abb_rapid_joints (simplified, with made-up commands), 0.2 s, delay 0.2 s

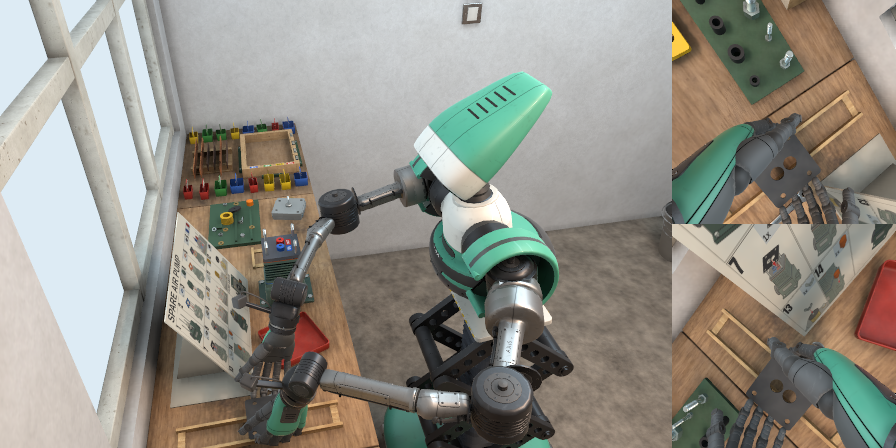R joints 89 -3 -84 65 70 -67 154, 569 219 96, 16 83 -53, 28 -55 -79, 10, tips 68 88 86, 29 110 119, 5 117 127, -19 110 121, -42 94 104. L joints 88 69 -84 99 -89 61 -58, 570 253 95, 27 -80 -53, -20 -59 78, 11, tips 69 -88 87, 30 -110 119, 5 -117 126, -18 -111 121, -41 -94 104. Torso joints 221. Base. Camera 510 1028 1057, -11 -82 -56, -99 16 -4
T_ROB_R: MoveAbsJ [89.4,-2.9,-84.3,64.8,70.1,-66.7,154.4], v10, fine, tool0;
T_ROB_R: g_MoveTo 10.4;
T_ROB_R: Set_thumb [68.4,88.0,86.3];
T_ROB_R: Set_index [29.4,109.8,118.9];
T_ROB_R: Set_middle [5.5,117.1,126.5];
T_ROB_R: Set_ring [-18.5,110.5,120.8];
T_ROB_R: Set_little [-41.6,94.3,104.3];
T_ROB_L: MoveAbsJ [88.4,69.2,-84.1,99.4,-89.3,61.1,-58.2], v10, fine, tool0;
T_ROB_L: g_MoveTo 10.6;
T_ROB_L: Set_thumb [68.9,-87.8,86.9];
T_ROB_L: Set_index [29.6,-110.1,118.6];
T_ROB_L: Set_middle [5.4,-116.8,126.5];
T_ROB_L: Set_ring [-18.4,-110.5,120.6];
T_ROB_L: Set_little [-41.5,-94.2,104.3];
Set_torso [220.8];
Set_base [0.0,0.0,0.0];

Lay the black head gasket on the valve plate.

T_ROB_R: MoveAbsJ [92.8,5.2,-79.2,72.4,75.7,-71.4,146.7], v300, fine, tool0;
T_ROB_R: g_MoveTo 9.7;
T_ROB_R: Set_thumb [68.7,87.9,86.2];
T_ROB_R: Set_index [29.2,108.9,119.5];
T_ROB_R: Set_middle [5.0,116.9,127.0];
T_ROB_R: Set_ring [-17.7,106.6,121.8];
T_ROB_R: Set_little [-41.5,92.0,105.0];
T_ROB_L: MoveAbsJ [96.2,66.3,-84.5,105.5,-92.1,66.6,-41.7], v300, fine, tool0;
T_ROB_L: g_MoveTo 9.2;
T_ROB_L: Set_thumb [68.3,-87.2,86.9];
T_ROB_L: Set_index [29.1,-108.3,119.4];
T_ROB_L: Set_middle [5.3,-116.7,126.8];
T_ROB_L: Set_ring [-18.4,-108.0,121.4];
T_ROB_L: Set_little [-40.6,-91.8,105.1];
Set_torso [219.5];
Set_base [-0.1,-0.2,0.0];
